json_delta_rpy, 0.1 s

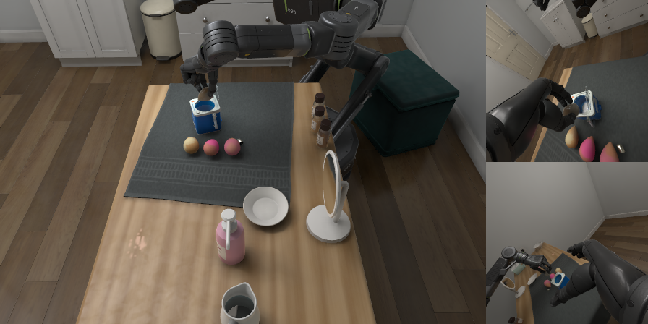R 481 -150 319, 27 89 -36, 96 -29 0, 96, tips 15 -12 123, 21 106 124, 4 106 125, -13 107 122, -28 104 102. L 649 99 159, -2 -4 -100, 10 99 -4, 20, tips 16 -29 124, 23 -64 125, 6 -64 125, -10 -41 62, -21 -40 56. Camera 1149 762 751, -47 -50 -73, -71 70 -2

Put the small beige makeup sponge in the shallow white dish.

{"right": {"position": {"x": -0.1, "y": 0.6, "z": 0.1}}, "left": {"position": {"x": 4.3, "y": 17.1, "z": 0.5}, "rotation": {"roll": 1.0, "pitch": -2.5, "yaw": 2.7}, "grip": 0.18}}
